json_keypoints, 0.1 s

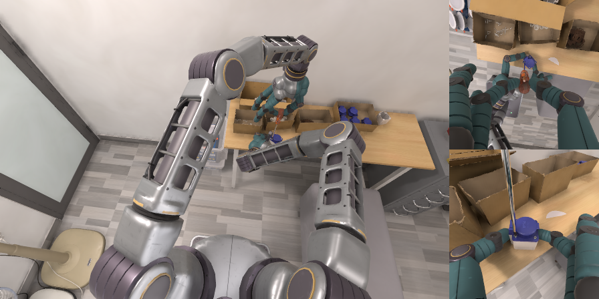R 804 -197 35, 72 -48 -50, -54 -84 3, 57, tips 0 -45 223, 37 137 227, 0 40 224, -37 125 232. L 807 -176 294, 2 2 -100, 19 -98 -2, 19, tips 0 26 231, 37 -124 233, 0 -21 233, -37 -124 232. Camera 45 6 1167, 51 6 -86, 12 -99 0
{"right": {"points": [716.7, -139.8, 94.3, 824.2, -165.1, 33.8, 782.9, -229.6, 35.8], "thumb": [0.0, -45.0, 223.1], "index": [36.8, 137.5, 227.2], "middle": [0.0, 39.9, 224.3], "ring": [-36.8, 124.7, 231.5]}, "left": {"points": [804.9, -179.1, 414.0, 810.3, -195.2, 293.7, 803.1, -157.4, 294.4], "thumb": [0.0, 25.6, 230.7], "index": [36.8, -124.5, 232.6], "middle": [0.0, -21.2, 232.8], "ring": [-36.8, -124.0, 232.1]}}

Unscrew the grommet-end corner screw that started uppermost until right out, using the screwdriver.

{"right": {"points": [716.6, -139.7, 94.5, 820.2, -171.2, 34.2, 786.7, -223.4, 35.9], "thumb": [0.0, -29.7, 218.4], "index": [36.9, 141.8, 223.7], "middle": [0.0, 17.9, 216.3], "ring": [-36.9, 124.4, 231.7]}, "left": {"points": [804.5, -178.2, 407.3, 809.6, -186.4, 287.1, 802.2, -163.6, 287.7], "thumb": [0.0, 9.0, 224.6], "middle": [0.0, 5.5, 222.1], "ring": [-36.9, -124.0, 232.1]}}
